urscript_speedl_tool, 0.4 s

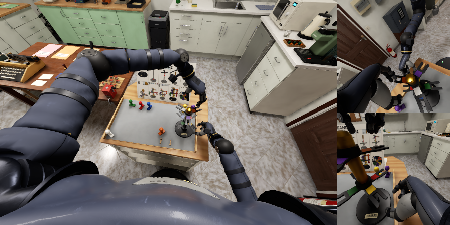R 175 640 292, -54 79 29, 47 0 88, 26, tips 15 19 124, 15 75 126, 6 44 74, -10 40 66, -21 39 60. L 128 464 369, -1 100 -3, -87 0 49, 42, tips 15 -18 124, 24 -75 125, 7 -75 125, -10 -40 66, -22 -40 59. Base. Head 8 57. Camera 716, 0 84 54, 100 0 0

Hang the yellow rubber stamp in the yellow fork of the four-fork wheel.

speedl(in_tool([0.062, 0.118, -0.097, 0.17, -0.05, -0.20]), a=5) # right
rq_move(188) # right
set_thumb([0.000, 0.000, 0.000]) # right
set_index([0.000, 0.000, 0.000]) # right
set_middle([0.000, 0.000, 0.000]) # right
set_ring([0.000, 0.000, 0.000]) # right
set_little([0.000, 0.000, 0.000]) # right
speedl(in_tool([0.008, 0.076, 0.013, 0.04, 0.20, -0.63]), a=5) # left
rq_move(143) # left
set_thumb([0.000, 0.000, 0.000]) # left
set_index([0.000, 0.000, 0.000]) # left
set_middle([0.000, 0.000, 0.000]) # left
set_ring([0.000, 0.000, 0.000]) # left
set_little([0.000, 0.000, 0.000]) # left
set_base([0.000, 0.000, 0.000])
set_head([0.00, 0.00])
